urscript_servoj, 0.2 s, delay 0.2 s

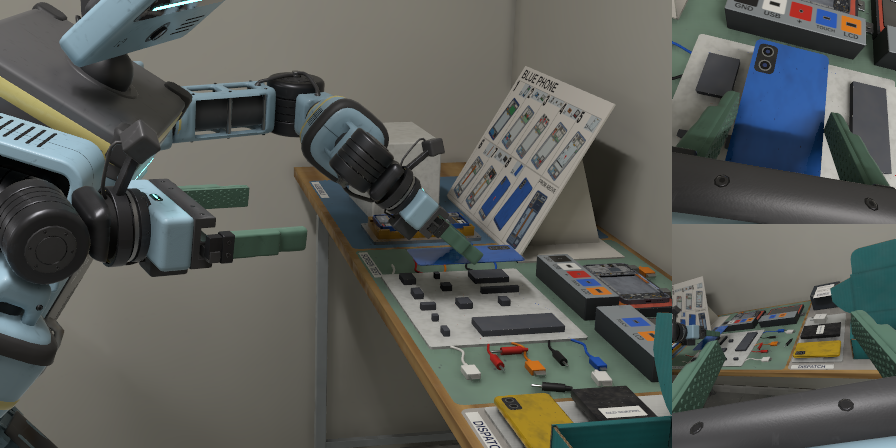R joints 15 48 68 138 -73 63 -5, 373 -396 297, 85 53 -7, 52 -85 -8, 110. L joints 122 42 -95 115 -142 84 91, 614 201 87, 75 16 -65, 22 -98 1, 75. Torso joints 339. Base. Camera 471 -1390 585, -3 96 -28, 100 3 1
servoj([0.2660, 0.8361, 1.1787, 2.4057, -1.2784, 1.1023, -0.0948]) # right
rq_move(0) # right
servoj([2.1262, 0.7305, -1.6628, 2.0120, -2.4808, 1.4613, 1.5946]) # left
rq_move(81) # left
set_torso([0.339])
set_base([0.000, 0.000, 0.0000])

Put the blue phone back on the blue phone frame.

servoj([0.2653, 0.8356, 1.1784, 2.4061, -1.2795, 1.1025, -0.0947]) # right
servoj([2.1281, 1.0447, -1.6689, 2.2126, -2.4901, 1.3801, 1.5178]) # left
rq_move(93) # left
set_base([0.000, 0.000, -0.0003])
